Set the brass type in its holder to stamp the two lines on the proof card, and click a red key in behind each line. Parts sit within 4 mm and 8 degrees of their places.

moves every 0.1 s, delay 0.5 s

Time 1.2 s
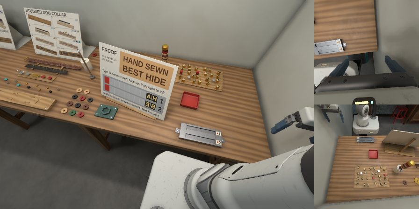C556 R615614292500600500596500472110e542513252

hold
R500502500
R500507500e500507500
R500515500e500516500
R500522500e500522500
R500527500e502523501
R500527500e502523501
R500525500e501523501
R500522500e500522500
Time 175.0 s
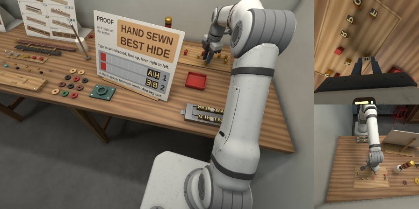C556 R569630412500600500533500405026e555542324

hold
R500500500500500500484
hold
hold
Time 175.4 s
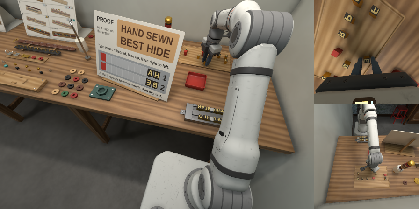C556 R569633412500600500533500405026e555543324

hold
R500498500
R500492500500500500492
R500483500
R500472499
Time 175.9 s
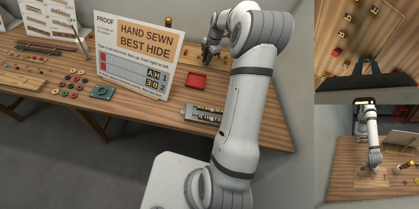C556 R569633412500600500533500405019e555543324

R499467497
R498474489500502500500
R495486478499504500500
R491495460499506500500
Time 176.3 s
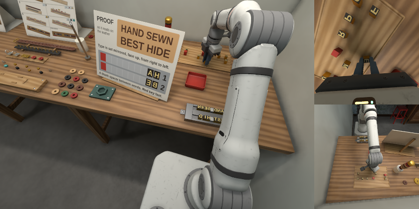C556 R569633412500600500533500405017e555543324

R487498445500508500500
R484499434500510501500
R482499430500511501500
R481500429499512500500
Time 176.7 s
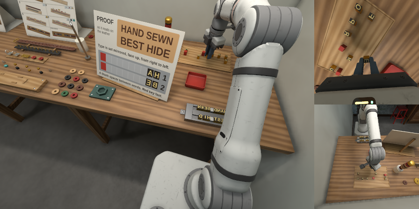C556 R569622410500600501532500405017e554539320

R479499429499512500500
R477500430499512500500
R476500431499512500500
R474500431499513500500
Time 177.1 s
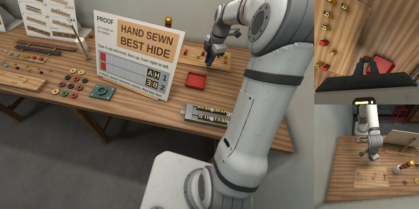C556 R564620390500600501521501402017e551527304

R473499433499513501500
R473499437499513501500
R475500444500512500500
R480502458500509500500
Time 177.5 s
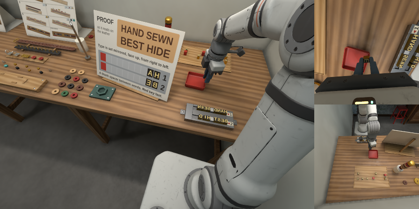C556 R556620361500600501505501400017e547516280

R487505473499505501500
R493510487
R497514496499501500500
R499513499
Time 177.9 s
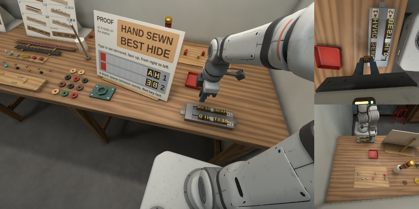C556 R546620337500600500489500401017e544513254

R500508501
hold
R500501500
hold
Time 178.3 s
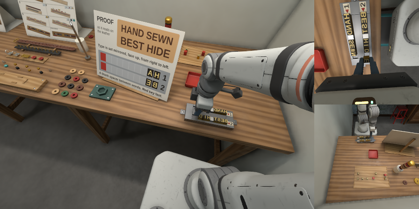C556 R539623321500600500478500402017e545513243

R500500500
hold
R501502500
R501505500
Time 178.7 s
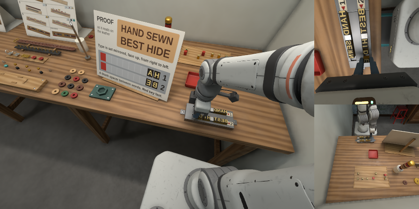C556 R539626321500600500478500403017e545513246

R501506500
R501506500
R502506500
R503506500
R504504499
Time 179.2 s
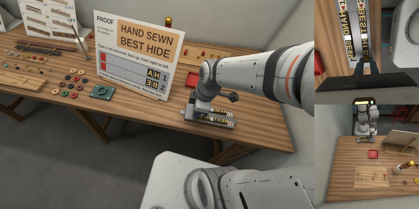C556 R539627321500600500478500403017e545513246

R504502499
R504501499
R504501499
R503500499
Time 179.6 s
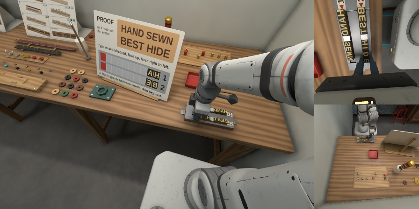C556 R540629321500600500478500403017e545513248

R502500499
hold
hold
R501500500500500500510
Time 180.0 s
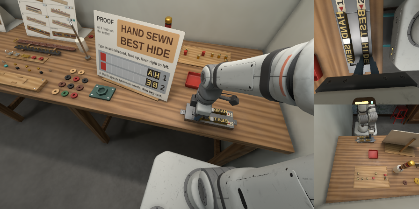C556 R541631321500600500478500403017e544513249

R501500500500500500509
hold
hold
R500497500
R500493500
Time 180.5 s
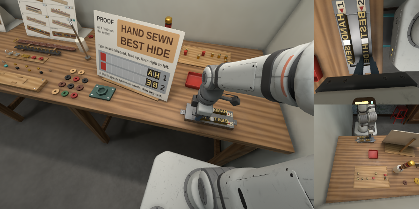C556 R542631321500600500478500403017e545513248

R500487501
R500482502
R502483508500497500500
R505489518500493500500
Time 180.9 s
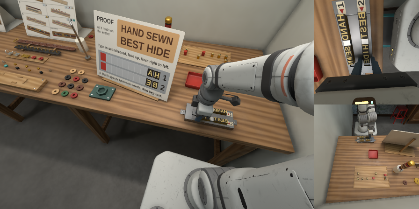C556 R542631321500600500478500403026e544513248

R508496532500489500500
R511499546500484500500
R514499557500480500500
R516499564500478500500
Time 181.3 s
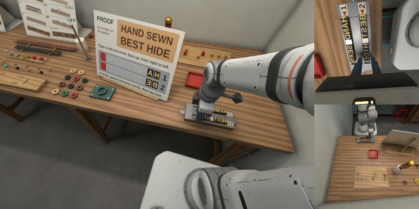C556 R542626321500600500478500403026e545513245

R517500567500477500500
R517500568501476500500
R517500569501475500500
R517499568501475500500
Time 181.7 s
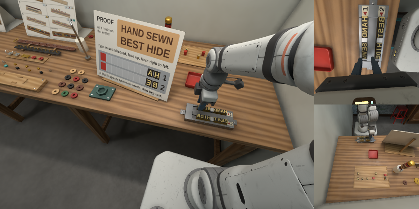C556 R545623333500600500492500400026e544513255

R517500568501476499500
R517500568501476499500
R517500569501476500500
R517499569501476500500
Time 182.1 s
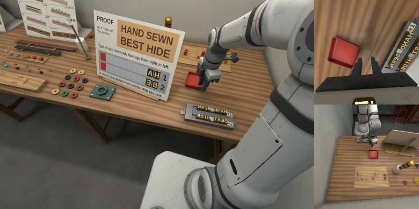C556 R552623359499600499524500403026e546516280

R517499568501476500500
R516499566501477500500
R515501561501479500500
R513503553501481500500
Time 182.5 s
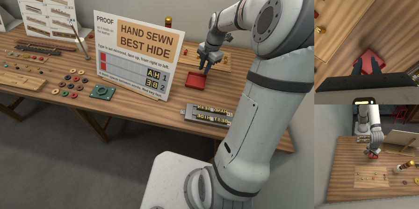C556 R559623387500600499556500417026e549526303

R510505540501485499500
R506508526501491499500
R503509514500495500500
R501507506500498500500
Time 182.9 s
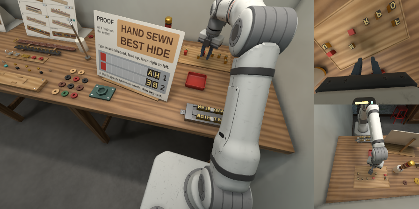C556 R566623414499600500580500440026e554543325

hold
R499500500
hold
hold
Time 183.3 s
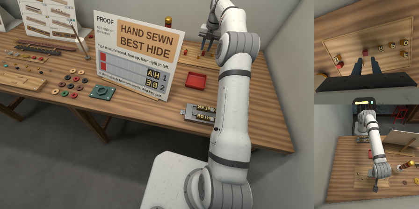C556 R570626431500600500591500458026e556563339

hold
R500502500
R500504500
R501509500500501500500
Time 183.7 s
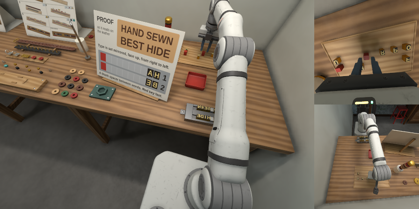C556 R570627433500600500592500460026e557567341

R501511500
R500511500
R500507501
hold
R500500500
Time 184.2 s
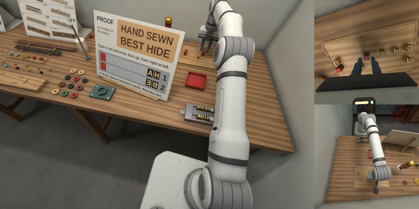C556 R570628433500600500592500460026e556567341

hold
hold
R500500500500500500483
hold
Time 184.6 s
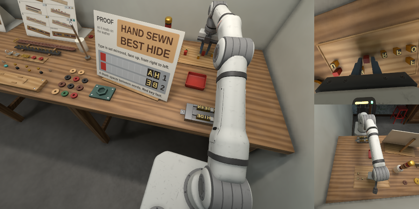C556 R570632433500600500591500459026e557568342

hold
hold
hold
hold
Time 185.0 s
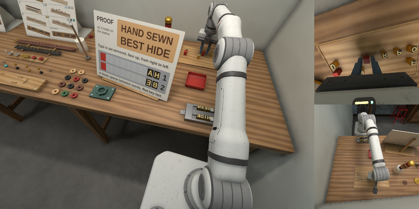C556 R570632433500600500591500459026e557568341

R500498499
R500491499
R500483500
R500472500
R499467497500501500500
R498473490500503500500
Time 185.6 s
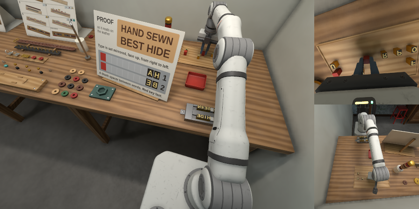C556 R570633433500600500591500459017e557568342

R497486481500506500500
R494496467500511500500
R492498454500516500500
R489498441500520500500
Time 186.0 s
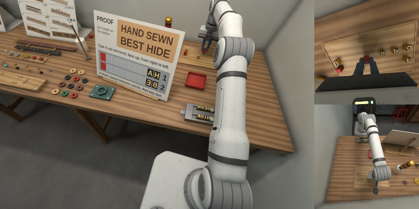C556 R570626433500600500591500459017e557567341

R488499434500523500500
R486500429499524500500
R484500427499525501500
R483500428499525501500
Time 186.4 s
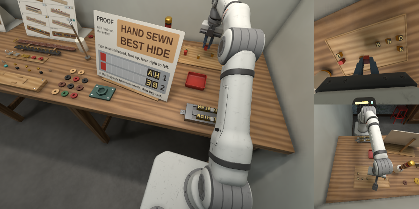C556 R569619428500600500589500454017e555555334

R481500429499526500500
R479500430499527500500
R477500430499528500500
R475500431499528501500
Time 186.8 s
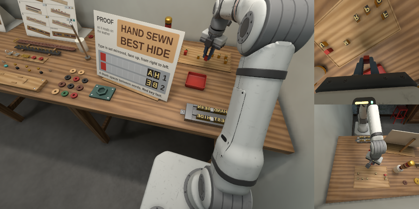C556 R564619401500600501568500427017e552532312

R473500433499529501500
R472501439499528501500
R473501446499526500500
R479502460499520500500
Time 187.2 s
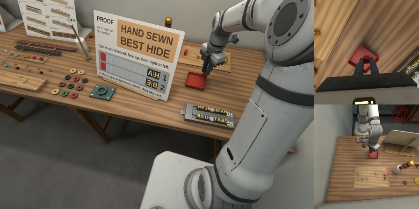C556 R557619372500600501538501407017e548519288

R486504475499513500500
R492510489499507501500
R496515496
R499513499
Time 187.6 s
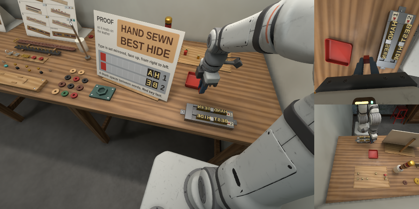C556 R546619345500600501499501400017e544513264

R500509500
hold
R500502501
hold
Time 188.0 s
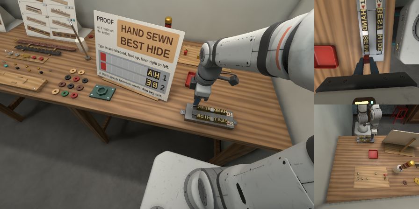C556 R540621333500600501478501403017e544513254

hold
R502500500
R504501500
R505502499
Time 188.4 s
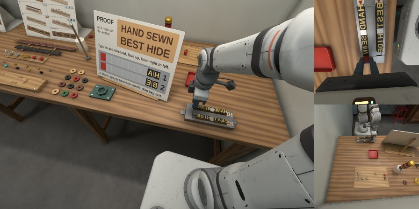C556 R539625333500600500477500403017e544513256

R504502499
R503502499
R502503500
R500504500
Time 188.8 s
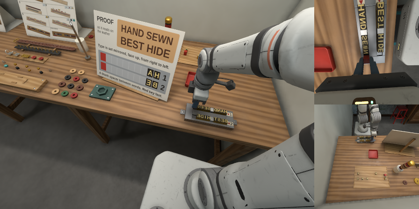C556 R540625333500600500477500403017e544513257

R500506500
R499507500
R499508500
R499509500
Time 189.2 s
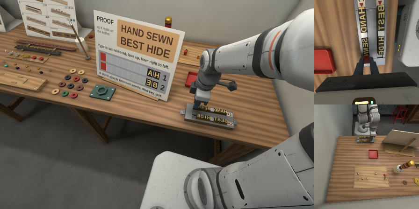C556 R541626333500600500477500403017e544513257

R500511500
R500512500
R501511500
R501508500
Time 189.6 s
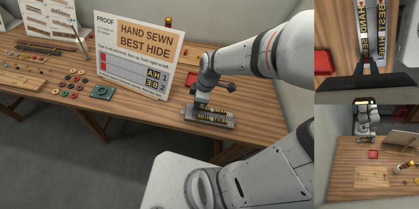C556 R541628333500600500477500403017e544513258

R500501500
R501498500
hold
R500498500
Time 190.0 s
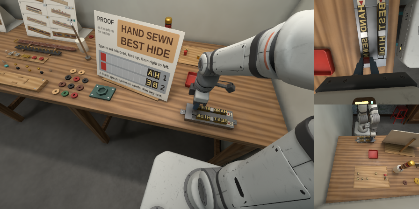C556 R541629333501600501477501403017e544513259

hold
hold
R500496500
R500494500
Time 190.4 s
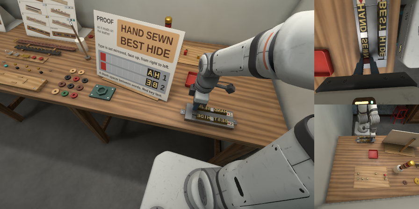C556 R541629333500600500477500403017e544513259

R500492500
R500493500
R499494501
R497496501
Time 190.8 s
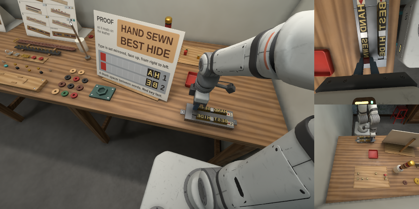C556 R541629333500600500477500403017e544513259

R497498501
R497499500
hold
hold
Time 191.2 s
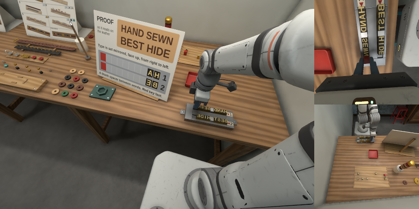C556 R541626333500600500477500403017e544513257

hold
R501501500
R501502500
R503503500
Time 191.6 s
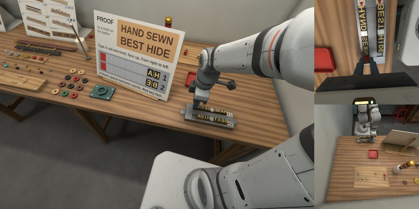C556 R540625333500600500477500403017e544513257

R504502499
R503502499
R502503499
R501505500
R500506500
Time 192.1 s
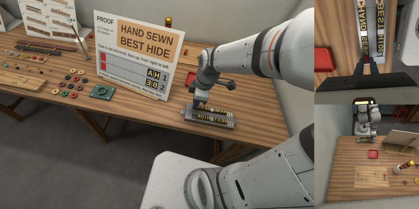C556 R540626333500600500477500403017e544513257

R499507500
R499508500
R499509501
R500508500
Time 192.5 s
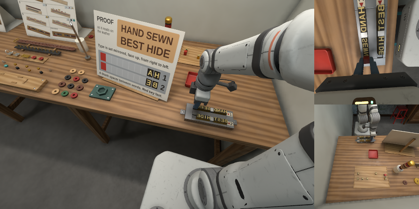C556 R541627333500600500477500403017e544513257

R500508500
hold
R500504500
R500500500
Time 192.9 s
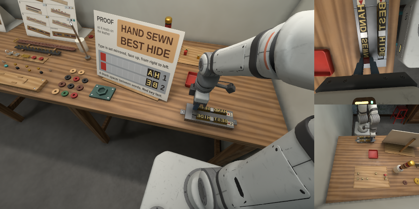C556 R541629333500600500477500403017e544513259

R500499500
R500498500
hold
hold
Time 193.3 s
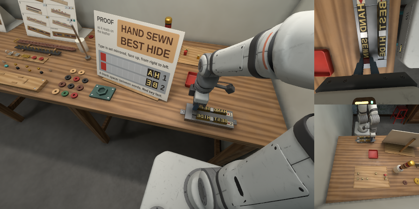C556 R541630333500600501478501403017e544513260

R500500500
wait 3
R500500500500500500510
R500500500500500500509
hold
hold
R500498500
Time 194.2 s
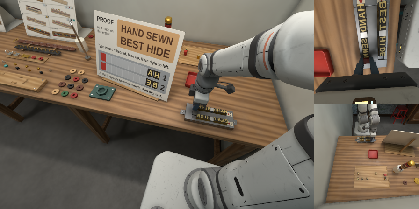C556 R541630333500600500478500403017e544513259

R500494500
R500490501
R501486502500498500500
R504486507500495500500
R510490517499489500500
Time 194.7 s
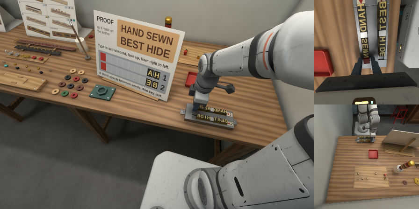C556 R541630333500600500478500403026e544513259

R515496530499482500500
R520499545500474500500
R522500556501469500500
R521500563500466499500
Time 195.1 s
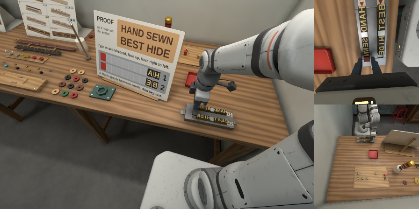C556 R541626333500600501478500402026e544513257

R516500567500466499500
R510500569501467500500
R505500570501468500500
R500500571501470500500
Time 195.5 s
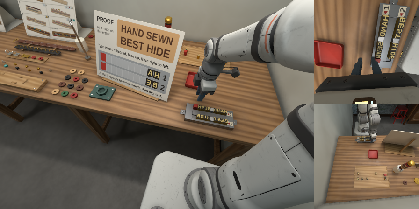C556 R547623344500600500502500400026e545514266

R494500570501472500500
R490500569501474500500
R486500569501475500500
R483500569501476500500
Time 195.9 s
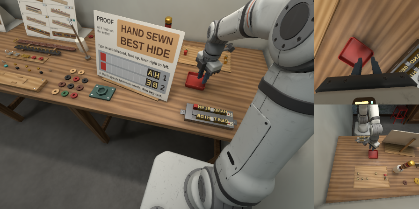C556 R553623371500600500547500412026e547520289

R481501565500477500500
R482502557501480500500
R485505547501484500500
R489508532501489500500
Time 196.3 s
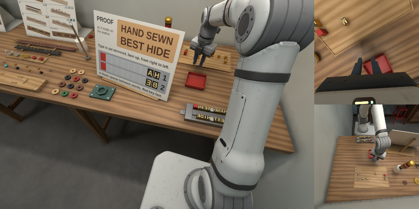C556 R552623399500600500578500438026e547532312

R493510519501494500500
R497507508
R499503502
R499501500500500500500
